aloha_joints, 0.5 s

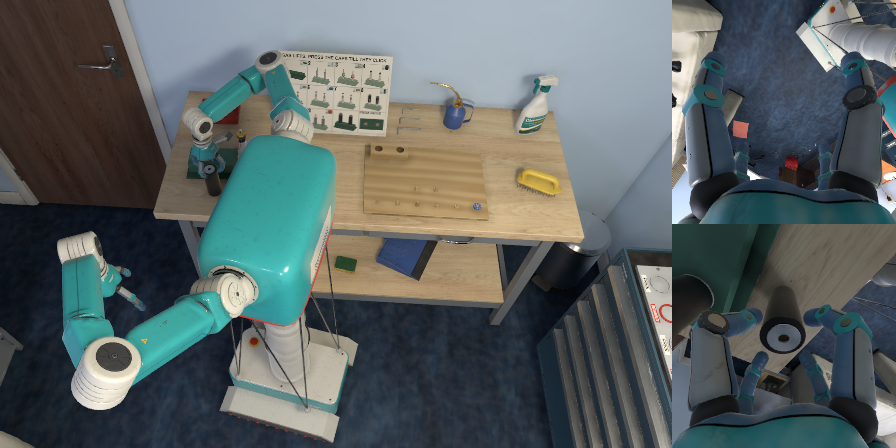R joints 47 74 -60 124 76 -80 -31, 354 -322 132, 0 1 -100, 0 100 1, 58, tips 0 -37 122, 34 0 122, 0 34 122, -34 0 122. L joints 149 91 -128 133 -57 80 -35, 291 308 392, 0 1 -100, 1 -100 -1, 126, tips 0 73 123, 73 0 123, 0 -73 123, -73 0 123. Torso joints 596. Base. Camera -327 734 1552, 12 -55 -83, -97 -26 3
[2.601, 1.582, -2.234, 2.320, -0.990, 1.403, -0.608, 1.00, 0.000, 0.073, 0.123, 0.073, 0.000, 0.123, 0.000, -0.073, 0.123, -0.073, 0.000, 0.123, 0.825, 1.295, -1.056, 2.161, 1.332, -1.400, -0.534, 0.46, 0.000, -0.037, 0.122, 0.034, 0.000, 0.122, 0.000, 0.034, 0.122, -0.034, 0.000, 0.122, 0.596, 0.000, 0.000, 0.000]

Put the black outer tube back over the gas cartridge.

[2.601, 1.583, -2.234, 2.320, -0.990, 1.403, -0.607, 1.00, 0.000, 0.073, 0.123, 0.073, 0.000, 0.123, 0.000, -0.073, 0.123, -0.073, 0.000, 0.123, 0.782, 1.259, -1.087, 2.124, 1.263, -1.361, -0.541, 0.51, 0.000, -0.039, 0.123, 0.039, 0.000, 0.123, 0.000, 0.039, 0.123, -0.039, 0.000, 0.123, 0.597, 0.000, 0.000, 0.000]
